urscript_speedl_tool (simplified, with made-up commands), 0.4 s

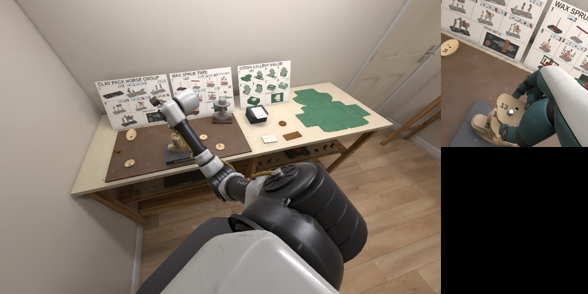R -220 469 525, -32 94 -8, -26 0 97, 28, tips 15 17 124, 14 76 126, 6 44 67, -10 42 59, -22 41 54. Base. Head -45 50. Camera 694, 0 77 64, 100 0 0

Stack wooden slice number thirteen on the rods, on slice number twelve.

speedl(in_tool([-0.009, 0.001, 0.023, 0.01, 0.08, 0.00]), a=5)
rq_move(218)
set_thumb([0.001, -0.003, 0.001])
set_index([0.000, 0.000, 0.000])
set_middle([0.000, -0.001, 0.003])
set_ring([0.000, 0.000, 0.000])
set_little([0.000, 0.000, 0.000])
set_base([0.000, 0.000, 0.000])
set_head([0.00, 0.00])
